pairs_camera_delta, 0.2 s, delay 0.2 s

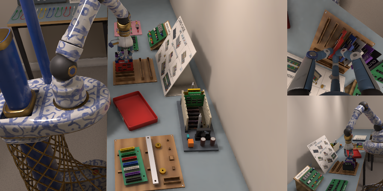R -100 -206 1699, 2 82 57, -9 -56 82, 5, tips 0 -14 146, 6 6 144, -6 5 145. Base. Camera 1003, -3 -78 -63

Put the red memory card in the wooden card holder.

position x=+0 y=+0 z=+0 grip=+2 thumb thumb_x=+0 thumb_y=-1 thumb_z=+0 index index_x=+1 index_y=+0 index_z=+0 middle middle_x=-1 middle_y=+0 middle_z=+0
